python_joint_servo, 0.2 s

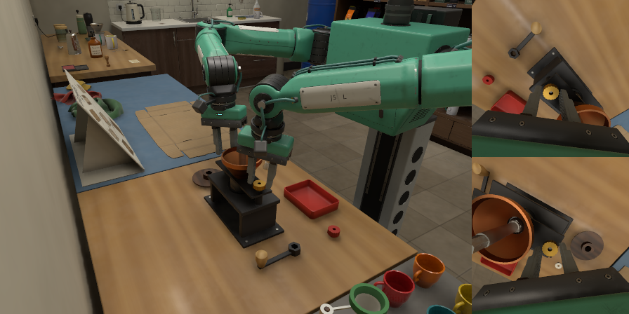R joints 97 29 -96 96 -82 81 -147, 597 -67 159, 0 12 -99, 55 -83 -10, 33. L joints 108 29 -112 95 108 -71 94, 609 98 158, 0 -11 -99, 55 -83 9, 33. Torso joints 627. Base. Camera 1009 592 568, -49 -73 -48, -83 55 1
right.servo_j([1.685, 0.498, -1.669, 1.674, -1.431, 1.407, -2.559])
right.gripper.move(0.033)
left.servo_j([1.883, 0.505, -1.952, 1.656, 1.888, -1.234, 1.633])
left.gripper.move(0.033)
torso.move(0.627)
base.move(0.000, 0.000, 0.000)

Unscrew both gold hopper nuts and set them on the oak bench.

right.servo_j([1.701, 0.513, -1.683, 1.686, -1.415, 1.384, -2.107])
left.servo_j([1.850, 0.532, -1.899, 1.660, 1.864, -1.255, 1.165])
torso.move(0.626)
